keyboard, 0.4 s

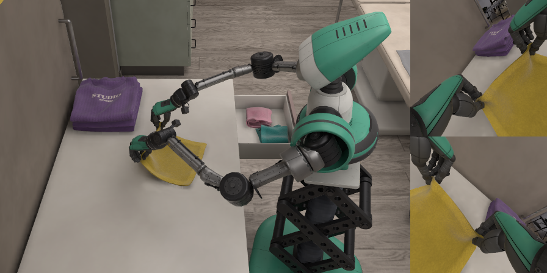R -182 1258 1460, -14 99 0, -99 -14 -6, 0, tips 16 40 125, 22 52 126, 4 49 125, -13 47 122, -28 49 109. L -233 1248 1275, -11 99 8, 84 13 -53, 0, tips 14 -40 124, 22 -51 126, 6 -50 126, -12 -47 121, -27 -49 109. Base. Camera 2139, 1 67 74, 100 -1 0

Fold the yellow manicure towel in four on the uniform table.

R> a5 w3 L> a5 w3
